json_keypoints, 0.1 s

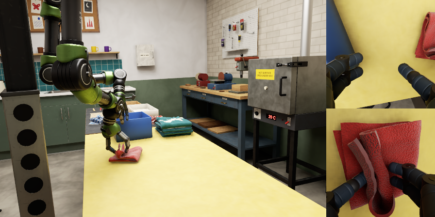R 262 -47 838, 34 -21 -92, 75 -53 40, 29, tips 0 -26 144, 12 20 146, -12 21 146. L 340 117 952, 10 -2 -100, -55 -84 -3, 52, tips 0 35 146, 12 -34 147, -12 -34 146. Base. Camera -111 -1113 1227, 49 86 -17, 86 -50 -4
{"right": {"points": [220.7, -21.8, 948.0, 243.3, -34.4, 828.3, 280.2, -60.3, 848.1], "thumb": [0.0, -25.9, 144.5], "index": [11.5, 20.0, 146.3], "middle": [-11.5, 20.9, 146.1]}, "left": {"points": [328.9, 119.9, 1071.6, 320.7, 86.8, 951.1, 360.1, 147.2, 953.4], "thumb": [0.0, 35.4, 145.8], "index": [11.5, -34.2, 146.7], "middle": [-11.5, -33.6, 146.4]}, "base": [0.0, 0.0, 0.000]}

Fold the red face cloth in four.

{"right": {"points": [218.6, -19.3, 948.6, 234.2, -28.0, 825.2, 284.8, -63.3, 852.5], "thumb": [0.0, -31.9, 145.4], "index": [11.5, 31.0, 146.3], "middle": [-11.5, 30.9, 146.1]}, "left": {"points": [329.0, 119.9, 1071.6, 320.7, 86.6, 951.1, 360.3, 147.3, 953.4], "thumb": [0.0, 35.3, 145.8], "index": [11.5, -34.4, 146.8], "middle": [-11.5, -33.3, 146.2]}, "base": [0.1, 0.1, 0.000]}
